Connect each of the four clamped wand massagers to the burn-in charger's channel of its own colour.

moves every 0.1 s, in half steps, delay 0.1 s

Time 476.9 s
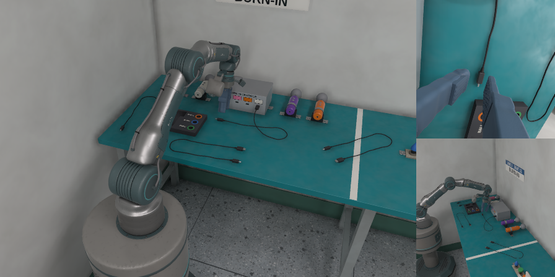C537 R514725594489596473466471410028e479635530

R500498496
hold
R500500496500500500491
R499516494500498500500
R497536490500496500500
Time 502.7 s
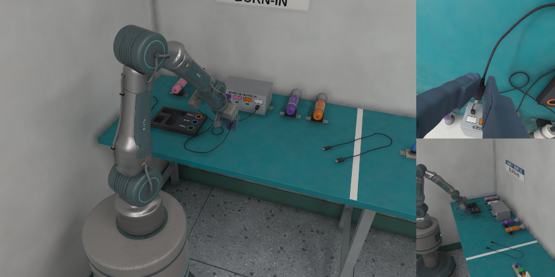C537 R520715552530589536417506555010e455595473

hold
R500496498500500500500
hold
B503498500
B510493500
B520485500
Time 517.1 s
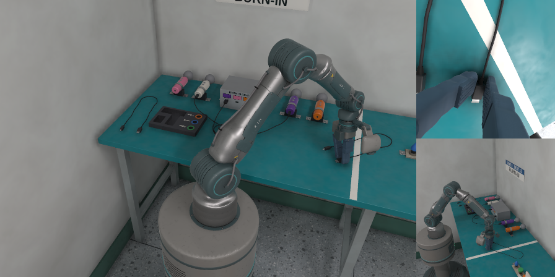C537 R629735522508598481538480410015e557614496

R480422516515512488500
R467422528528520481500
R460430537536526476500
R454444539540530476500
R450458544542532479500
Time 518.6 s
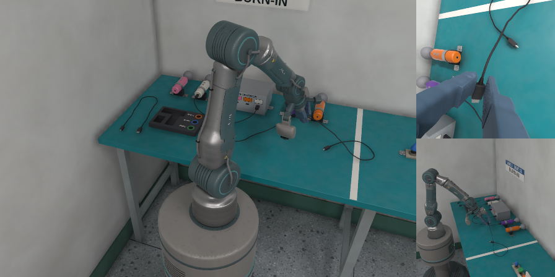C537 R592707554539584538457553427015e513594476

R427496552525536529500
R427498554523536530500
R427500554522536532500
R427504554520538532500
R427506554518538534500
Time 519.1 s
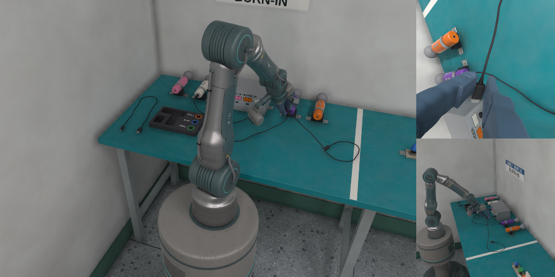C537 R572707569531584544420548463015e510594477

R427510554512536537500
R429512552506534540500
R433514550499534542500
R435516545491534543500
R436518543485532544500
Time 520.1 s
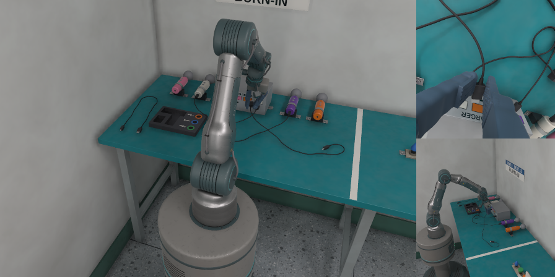C537 R539718593487598517405483524015e518603507

R469544532479518526500
R486540522490510515500
R495522509497504506500
hold
hold
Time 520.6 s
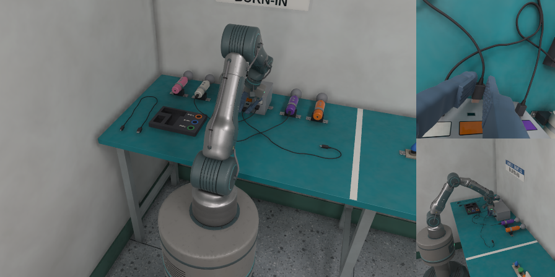C537 R535726599475596508410474535015e523611519

hold
hold
hold
R502498496
hold
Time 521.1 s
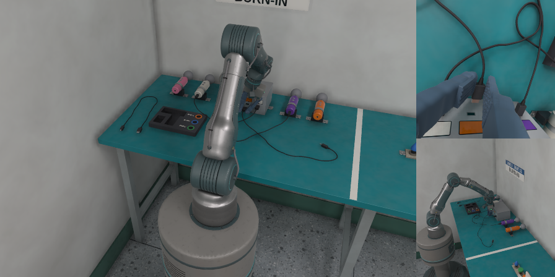C537 R535727599475596508410474535015e523611519

R502496496
hold
hold
hold
R505496508
R508496517500498500500
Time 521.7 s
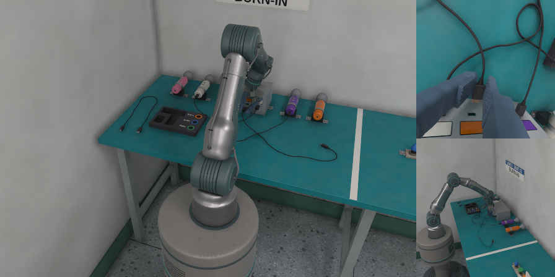C537 R535726599475596508410474535015e523611519

R509498523498496502500
R506498521
R505496511
R502496502
hold
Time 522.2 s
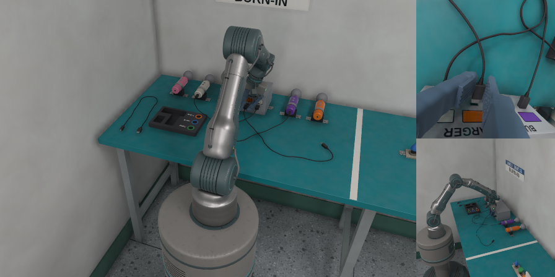C537 R537726604474596507410473534015e524614523

hold
hold
R500498500
R500498504
R503496506
R503496508
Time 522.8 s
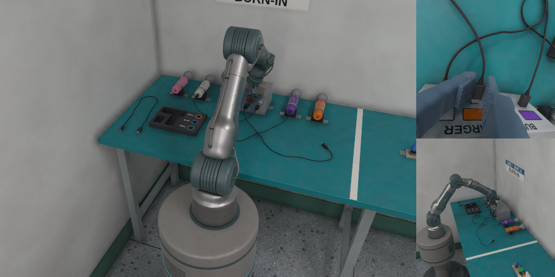C537 R537726605474596507410473534015e524614523

R505496510
R506496513
R508498517
R508498519
R508498521
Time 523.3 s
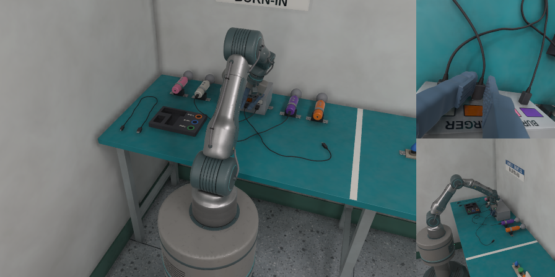C537 R538726606474596506410473534015e525616525

R506496515
hold
hold
R505498510
R503498506
R500498500
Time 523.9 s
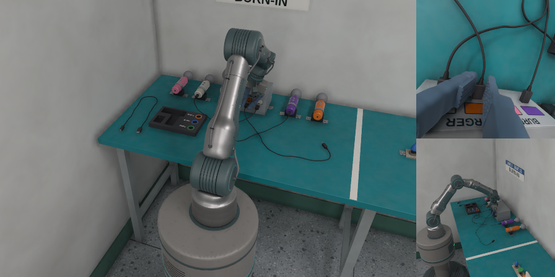C537 R538726607474596506410473534015e525616526

R500496498
R500496496
hold
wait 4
R499494494
hold
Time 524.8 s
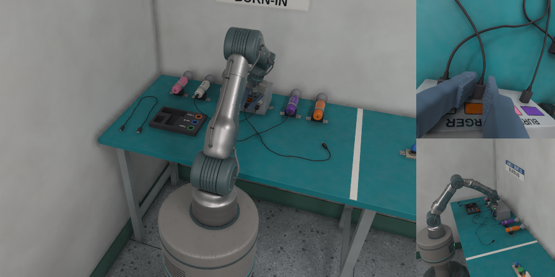C537 R538726607474596507410473533015e525615525

hold
R499496494500500500511
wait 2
R500496496
R500496498
R498492500
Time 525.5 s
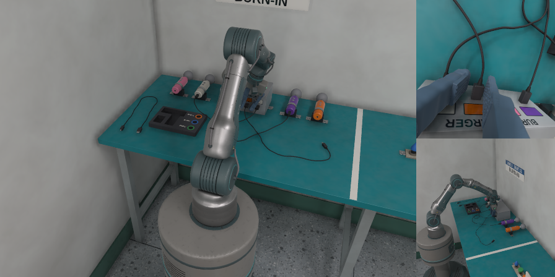C537 R538726606474596507410473533027e525615524

R496490502
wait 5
R500498498
hold
hold
R502498498
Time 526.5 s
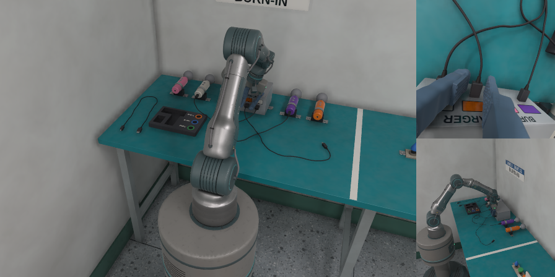C537 R537725607474596507410473533027e525615524

hold
R500494496
R501472488502500498500
R508446479506500495500
R522432465516500484500
R538432458527498473500
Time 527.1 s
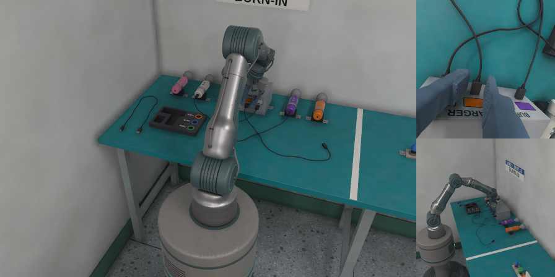C537 R538720605476597508409474533027e523612521

R549442452534496464500
R557454453538496460500
R565466455536496458500
R569470454533496456500
R577474449527496455500
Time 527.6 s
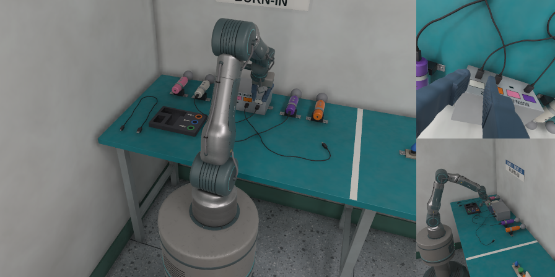C537 R553706593508592539403498524027e514597491

R582476441519494456500
R591482434506492463500
R599490429495490470500
R607498426487490475500
R606502424483490478500
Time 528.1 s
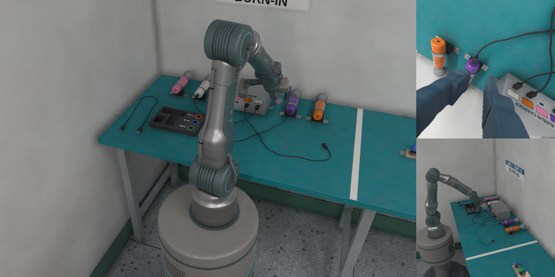C537 R576702577532581550405527517027e513594480

R606510424480490480500
R604516424474488485500
R595522429468488502500
R581526435464488516500
R566528444461486530500
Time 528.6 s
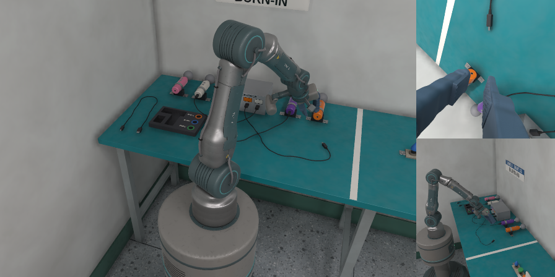C537 R602706559534587536407537499027e523596483

R555530450462486538500
R545532455463488546500
R538534460465488548500
R532540464467488550500
R525544467471490547500
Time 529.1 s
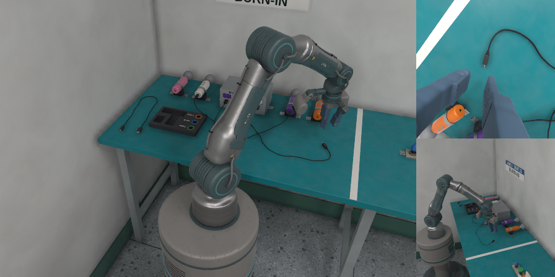C537 R614714548499599510402501481027e543606493

R514546476480494536500
R504540485488496521500
R497524494495498509500
hold
hold
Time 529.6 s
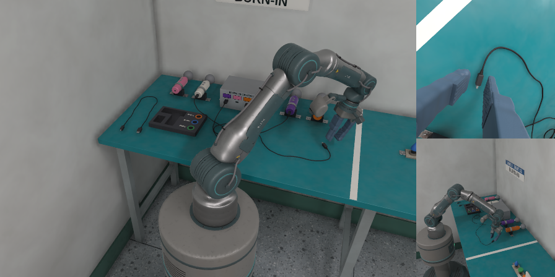C537 R618724542471596494407471478027e562621501

hold
hold
hold
R498498502
hold
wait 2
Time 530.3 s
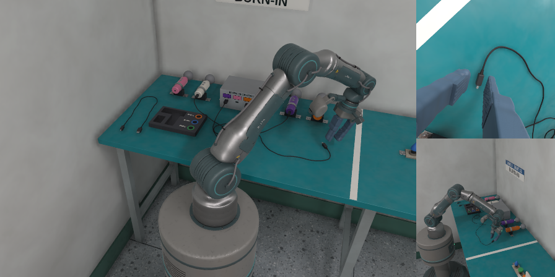C537 R618724543472596494407471478027e562621502

R492518499500500500492
R488538499
R486548500
R486544498
R488532497
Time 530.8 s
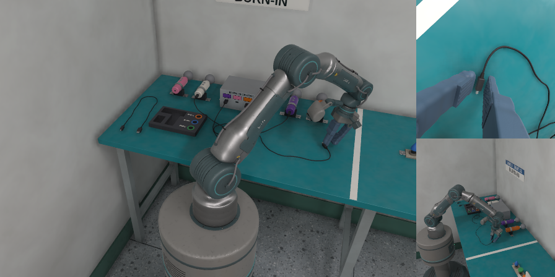C537 R616731543471596494407471478019e563622503

R492520497
R496508498
hold
R496502498498500500482
hold
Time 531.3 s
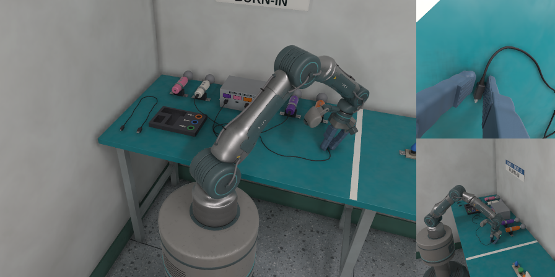C537 R615736542472596494407471478018e564623503

hold
R496500498500500502500
hold
hold
hold
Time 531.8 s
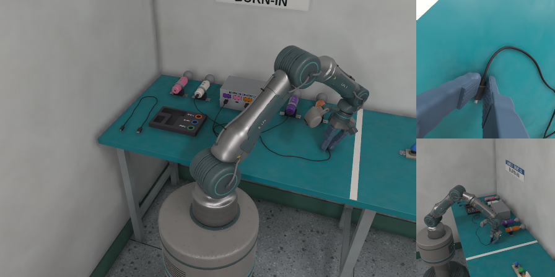C537 R614736542471596493407471478010e564623503

hold
R496472500
R494444505500504500500
R490424523500518498500
R482428542500532498500
R479448563500544500500
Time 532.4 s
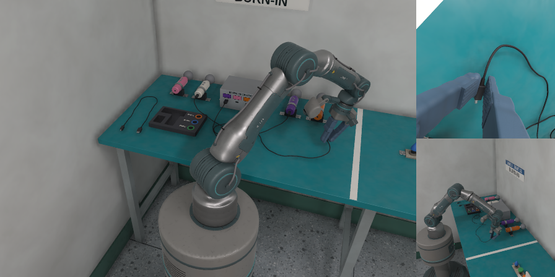C537 R613724547472596496405472490010e559619502

R476474575500552500500
R479500583500552502500
R483516586500548502500
R492526571502536502500
R500526552502520502500
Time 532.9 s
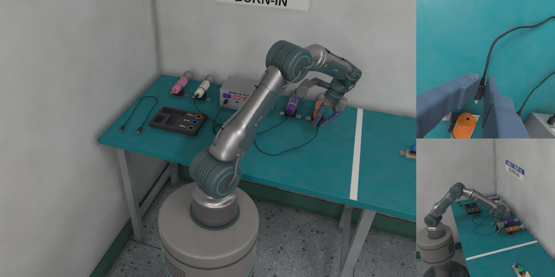C537 R609723566472596506409471528010e558621507

R503516526502508500500
hold
R498498498
hold
hold
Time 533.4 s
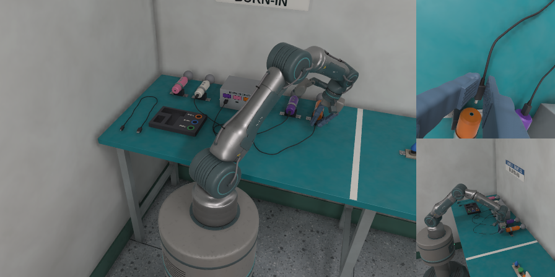C537 R609726571472596509410471533010e559624511

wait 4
R503498508
R506500517
R507500525
R507498523502498500500
R506498513
